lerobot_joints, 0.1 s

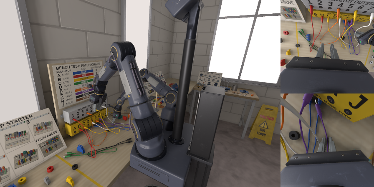R joints 14 65 11 82 -44 21 -11, 595 -167 15, 27 20 -94, 61 -79 0, 11. L joints -40 37 -25 97 -13 42 27, 518 76 262, 26 0 -96, 0 -100 0, 21. Torso joints 583. Base. Camera -167 678 679, 47 -82 -32, -86 -51 4
{"right_j1.pos": 13.6, "right_j2.pos": 65.3, "right_j3.pos": 11.1, "right_j4.pos": 82.2, "right_j5.pos": -43.8, "right_j6.pos": 21.4, "right_j7.pos": -11.1, "right_grip.pos": 10, "left_j1.pos": -40.0, "left_j2.pos": 36.8, "left_j3.pos": -25.3, "left_j4.pos": 96.6, "left_j5.pos": -13.1, "left_j6.pos": 41.8, "left_j7.pos": 26.6, "left_grip.pos": 19, "t1.pos": 583.3, "forward.pos": 0.0, "left.pos": 0.0, "turn_left.pos": 0.0}

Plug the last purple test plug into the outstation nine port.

{"right_j1.pos": 13.7, "right_j2.pos": 65.4, "right_j3.pos": 11.1, "right_j4.pos": 82.1, "right_j5.pos": -43.8, "right_j6.pos": 21.4, "right_j7.pos": -11.2, "right_grip.pos": 3, "left_j1.pos": -40.0, "left_j2.pos": 36.8, "left_j3.pos": -25.3, "left_j4.pos": 96.5, "left_j5.pos": -13.1, "left_j6.pos": 41.8, "left_j7.pos": 26.6, "left_grip.pos": 19, "t1.pos": 583.2, "forward.pos": 0.1, "left.pos": 0.0, "turn_left.pos": 0.0}
